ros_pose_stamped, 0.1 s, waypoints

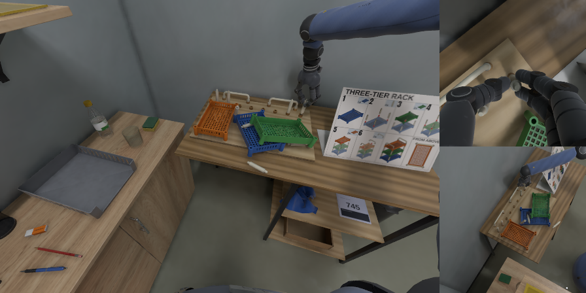R 942 -500 108, 5 -23 -97, -87 -49 7, 6, tips 0 -14 176, 15 13 177, -15 14 178. Base. Camera 138 -10 629, 69 -3 -72, -5 -100 0
pose: {position: {x: 0.9415, y: -0.4996, z: 0.1083}, orientation: {x: 0.860, y: -0.496, z: 0.081, w: 0.089}}
gripper: {position: 0.0058}
thumb: {thumb_x: 0.0000, thumb_y: -0.0144, thumb_z: 0.1760}
index: {index_x: 0.0152, index_y: 0.0133, index_z: 0.1771}
middle: {middle_x: -0.0152, middle_y: 0.0144, middle_z: 0.1776}
base: {forward: 0.0000, left: 0.0000, turn_left: 0.000}

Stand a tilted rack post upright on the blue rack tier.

pose: {position: {x: 0.9415, y: -0.4996, z: 0.0923}, orientation: {x: 0.860, y: -0.496, z: 0.082, w: 0.088}}
gripper: {position: 0.0000}
thumb: {thumb_x: 0.0000, thumb_y: -0.0108, thumb_z: 0.1739}
index: {index_x: 0.0152, index_y: 0.0120, index_z: 0.1766}
middle: {middle_x: -0.0152, middle_y: 0.0085, middle_z: 0.1755}
base: {forward: 0.0000, left: -0.0002, turn_left: 0.000}
